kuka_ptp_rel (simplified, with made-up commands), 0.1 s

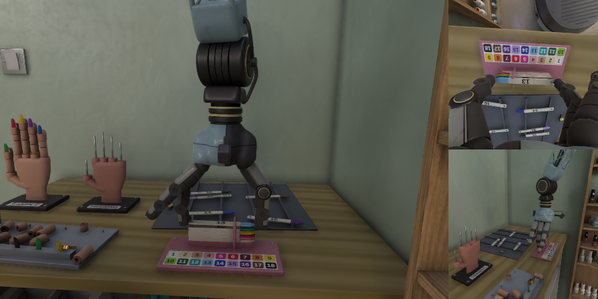R joints 79 42 23 119 -35 26 -106, 335 -483 70, 0 1 -100, 25 97 1, 121, tips 0 -71 179, 30 126 156, 0 74 179, -30 126 156. Torso joints 542. Base. Camera -134 -397 284, 97 -18 -18, -18 -98 0

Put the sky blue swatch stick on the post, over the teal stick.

PTP_REL {A1 -0.10, A2 0.11, A3 -0.13, A4 0.01, A5 -0.09, A6 -0.15, A7 0.09}
GRIP(106.8)
